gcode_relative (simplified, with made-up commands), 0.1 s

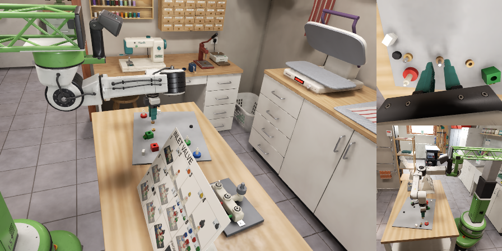R 678 340 54, 0 0 -100, 16 -99 0, 24. Base. Camera 466 -865 769, 28 80 -53, 95 -29 7

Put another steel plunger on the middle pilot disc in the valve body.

G91 G1 X-0.1 Y0.2 Z-5.0
